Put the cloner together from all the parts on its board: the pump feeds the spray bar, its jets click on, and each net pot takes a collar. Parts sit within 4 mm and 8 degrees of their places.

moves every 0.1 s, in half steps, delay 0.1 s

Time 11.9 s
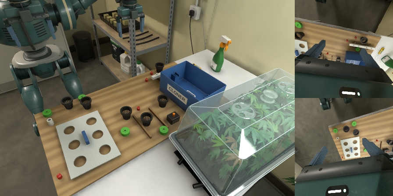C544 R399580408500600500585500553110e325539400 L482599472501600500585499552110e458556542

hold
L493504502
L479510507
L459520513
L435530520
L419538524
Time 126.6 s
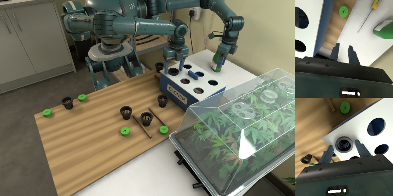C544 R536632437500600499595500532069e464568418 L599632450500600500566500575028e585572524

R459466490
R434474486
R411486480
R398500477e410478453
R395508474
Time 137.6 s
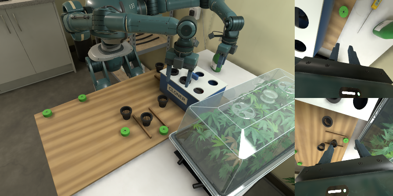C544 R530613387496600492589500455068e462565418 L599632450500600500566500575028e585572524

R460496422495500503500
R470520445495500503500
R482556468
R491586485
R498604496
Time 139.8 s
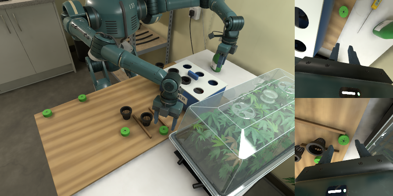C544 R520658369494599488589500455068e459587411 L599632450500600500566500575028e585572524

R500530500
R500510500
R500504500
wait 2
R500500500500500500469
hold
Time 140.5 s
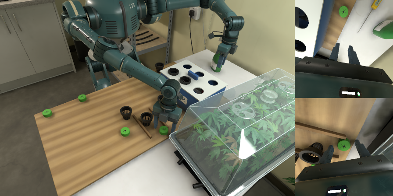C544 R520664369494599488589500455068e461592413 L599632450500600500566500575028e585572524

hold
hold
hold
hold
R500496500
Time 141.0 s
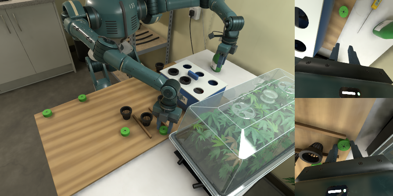C544 R520664369494599488589500455039e461592413 L599632450500600500566500575028e585572524

R502482501
R502464504
R509440518
R518422532
R528418551
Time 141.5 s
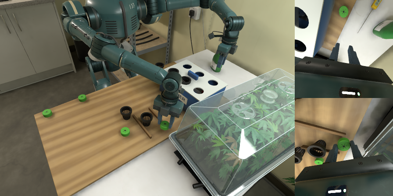C544 R522654371494599488589500455039e459587411 L599632450500600500566500575028e585572524

R534424566500500500500
R540430575
R541430574
R541432574
R540434575
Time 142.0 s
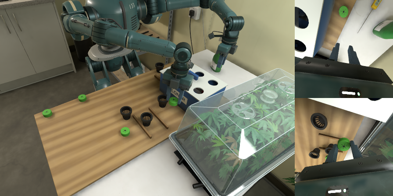C544 R533633391494599488589500455039e463572416 L599632450500600500566500575028e585572524

R543444581
R546456586
R549474589
R546488586
R536498567
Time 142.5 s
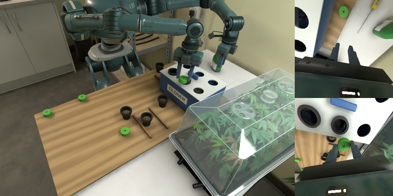C544 R544623411494599488589500455039e471568426 L599632450500600500566500575028e585572524

R523500542
R512502520
R505502509
hold
hold
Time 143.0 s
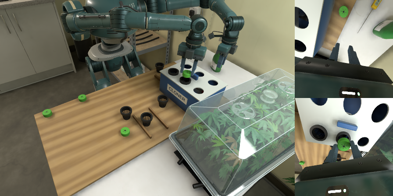C544 R548623420494599488589500455039e477569433 L599632450500600500566500575028e585572524

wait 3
R498508499
R498518499
R498522499
R499522502
R499522502
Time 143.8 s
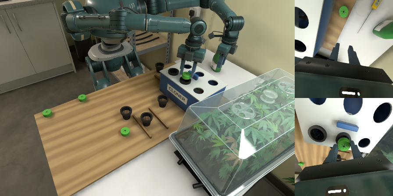C544 R548626419494599488589500455039e476570432 L599632450500600500566500575028e585572524

R500520500
R500518500
R502514501
R500508500
hold
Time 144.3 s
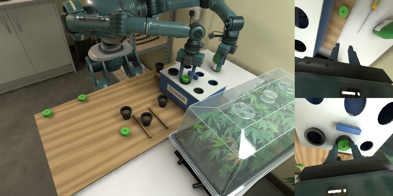C544 R548631419494599488589500455039e476572431 L599632450500600500566500575028e585572524

hold
R500500500500500500515
hold
hold
hold
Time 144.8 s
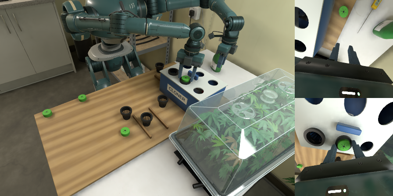C544 R548631419494599488589500455054e476572431 L599632450500600500566500575028e585572524

R500492500e499492504
R497476500e495480503
R486462499
R468458495500498500500
R445468489503498500500
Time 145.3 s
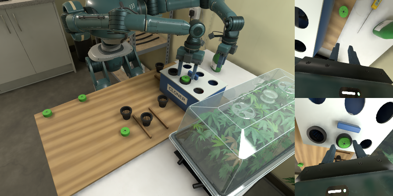C544 R547627420494599488589500455054e475569431 L599632450500600500566500575028e585572524

R419486486503496500500
R400502484503496500500
R392512485503496500500
R392516485503496500500
R393520483503494500500e401482451
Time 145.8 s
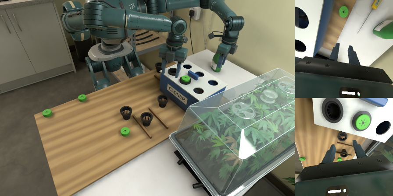C544 R523624416496599489591499459054e449558411 L599632450500600500566500575028e585572524

R393520483503494500500e402486459
R394520484503496500500e401494464
R394520484503496500500e399500470
R394520484504496501500e396504476
R394520484504496501500e396508483
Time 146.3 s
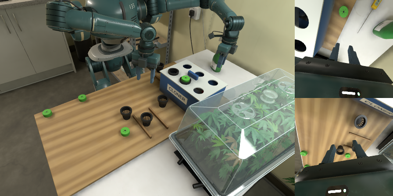C544 R497629412497600491593499462054e428556403 L599632450500600500566500575028e585572524

R394518484503494500500e395510490
R394520484502494501500e393516496
R396520483503496500500e391520505
R396520483503496500500
R396518483503496500500
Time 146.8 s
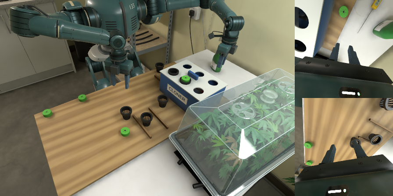C544 R469634408498600493594499467054e399559401 L599632450500600500566500575028e585572524

R394520484502496501500
R396518483502494501500
R397518484502494501500
R396520483502496501500
R395520480502496501500
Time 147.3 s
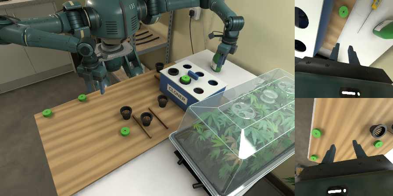C544 R439640403499600496596500472054e363575413 L599632450500600500566500575028e585572524

R394518482503496500500
R394518482502496501500
R394520482500496500500
R395520480502496501500
R394520479502496501500
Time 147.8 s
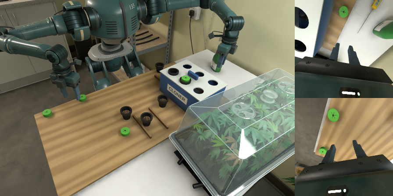C544 R414645399500600498597499475054e345590432 L599632450500600500566500575028e585572524

R394518479502496501500
R397518481502496501500e481540572
R413514484502496501500
R440510488
R465506492500498503500
